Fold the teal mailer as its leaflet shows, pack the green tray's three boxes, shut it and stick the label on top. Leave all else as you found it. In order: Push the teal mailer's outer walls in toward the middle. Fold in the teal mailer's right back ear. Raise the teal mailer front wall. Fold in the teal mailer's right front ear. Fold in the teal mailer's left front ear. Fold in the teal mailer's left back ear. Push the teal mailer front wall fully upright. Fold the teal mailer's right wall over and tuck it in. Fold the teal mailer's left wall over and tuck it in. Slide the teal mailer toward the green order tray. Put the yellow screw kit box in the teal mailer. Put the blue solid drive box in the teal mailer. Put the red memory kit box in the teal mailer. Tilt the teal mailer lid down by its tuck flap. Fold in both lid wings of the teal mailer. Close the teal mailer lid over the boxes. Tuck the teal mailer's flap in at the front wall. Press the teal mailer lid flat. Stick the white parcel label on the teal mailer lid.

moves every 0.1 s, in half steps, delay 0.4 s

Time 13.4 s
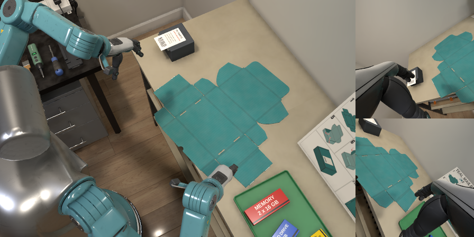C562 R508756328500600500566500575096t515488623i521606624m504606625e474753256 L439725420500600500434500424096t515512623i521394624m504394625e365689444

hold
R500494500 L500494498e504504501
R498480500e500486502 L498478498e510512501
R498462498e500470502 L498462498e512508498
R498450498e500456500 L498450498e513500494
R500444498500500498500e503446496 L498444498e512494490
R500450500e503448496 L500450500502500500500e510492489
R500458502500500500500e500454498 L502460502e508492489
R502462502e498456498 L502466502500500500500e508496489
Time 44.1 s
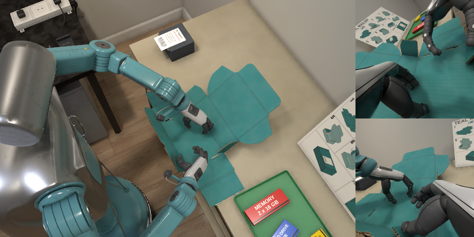C562 R483789367464557573589500545045t515518625i521579625m504579625e430771268 L494797396501600500406501535045t516483625i521423626m504422626e411744445

R554430477493486479500t499499500 Lt503492499
R533436479492482473500t499500500
R521448481490478470500 Lt502492499
R512460486490476470500 Lt502493499
R510470487494476473500 Lm499500500
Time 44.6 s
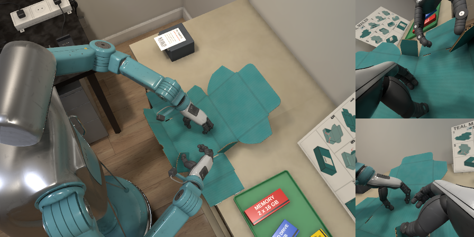C562 R491781365464560572589498546048t516515625i521579625m504579625e437770269 L494797396500600500406500535046t516482624i521421625m505422625e411744445

R507484493496484483500 Li500500501
Lt502493500
hold
Lt501494500
hold
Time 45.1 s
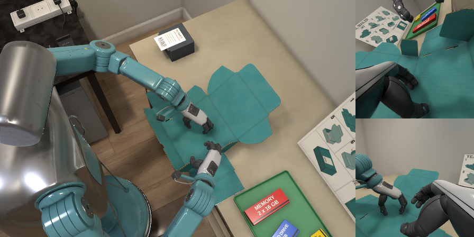C562 R496768360469574560575480563049t515515625i521579625m504579625e449762263 L494797396500600500406500535046t516483624i521422625m505422625e411744445

hold
R504504503
Lt501495500
Li501500500
R504502501
Lt500496500
hold
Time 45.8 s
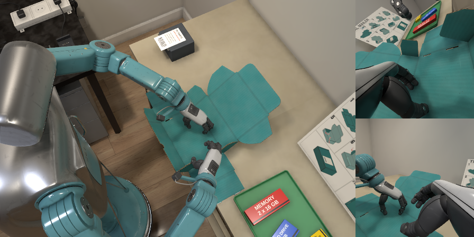C562 R496768359469575559573478565049t515515625i521579625m504579625e450761263 L494797396501600499406501535046t516483624i521422626m504422625e411745445

R504496499499494494500 L496504501i500499500
R505486495496484483500 L496460501
R505480491494476475500 L495422503498498500500t500499500
R501478490494474473500 L491408507496496499500t499503500
R503480490494474473500 L477430517488492500500t499504500i500501500
R503480490494472473500 L463456533480486501500t499504500
R501482492494472473500 L451478544474480500500e434502551
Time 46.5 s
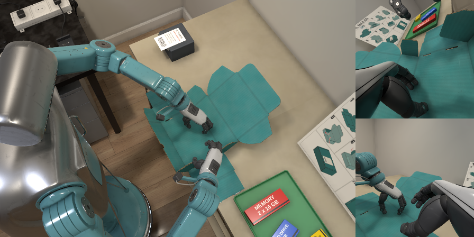C562 R497767359471577557568475569049t515515625i521579625m504579625e452760262 L493794396500600500406500535043t516480624i521421625m504422625e411744446

R501482492494472471500 L447490545470478500500
R503482492494472473500 L445496547469478502500
R503484494492474473500 L443498546469478502500
R501486496492474475500 L445498549469478502500
R500486500492474475500 L443500546469478502500
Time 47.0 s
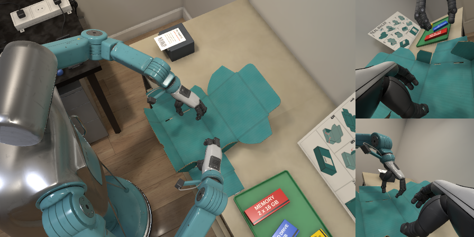C562 R498762356479587546541465585049t515515625i521579625m504579625e459754261 L486778402501599486403504524047t515484624i521422625m504422625e403740456

R501488506491476477500 L443502544469476502500
R500494512489476480500 L443508542469476502500
R499502532482478485500 L442514540467478501500
R497512560473482490500 L442522538467478501500
R494524582469484493500 L443528534470478500500
